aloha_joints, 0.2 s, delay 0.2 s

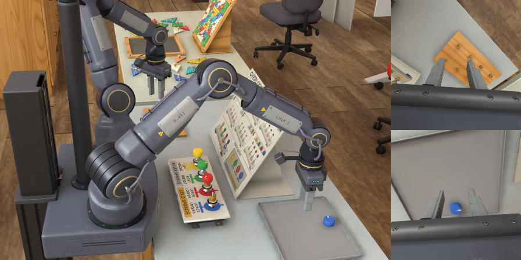R joints -30 62 -43 70 20 60 -4, 589 -137 946, -1 0 -100, 2 100 0, 41. L joints 12 -15 -30 127 -27 56 12, 201 420 1041, 0 0 -100, -66 76 0, 39. Torso joints 578. Base. Camera 118 -1280 1839, 12 87 -49, 99 -12 1
[0.208, -0.265, -0.525, 2.213, -0.478, 0.971, 0.218, 0.36, -0.523, 1.090, -0.751, 1.217, 0.350, 1.046, -0.063, 0.38, 0.578, 0.000, 0.000, 0.000]

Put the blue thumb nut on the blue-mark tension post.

[0.208, -0.266, -0.525, 2.213, -0.479, 0.971, 0.218, 0.36, -0.297, 1.289, -0.618, 0.771, 0.267, 1.190, -0.426, 0.38, 0.578, 0.000, 0.000, 0.000]
